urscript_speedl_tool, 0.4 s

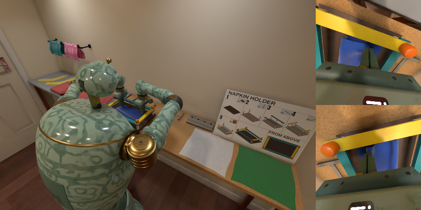R -111 637 824, -3 100 -4, -51 -6 -86, 2. L -286 637 928, -2 100 -5, 44 5 89, 2. Base. Camera 687, 0 57 82, 100 0 0

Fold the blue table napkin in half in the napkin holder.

speedl(in_tool([-0.001, -0.015, 0.022, 0.10, 0.00, 0.00]), a=5) # right
rq_move(248) # right
speedl(in_tool([0.000, 0.022, 0.022, -0.10, -0.01, 0.00]), a=5) # left
rq_move(255) # left
set_base([0.000, 0.000, 0.000])
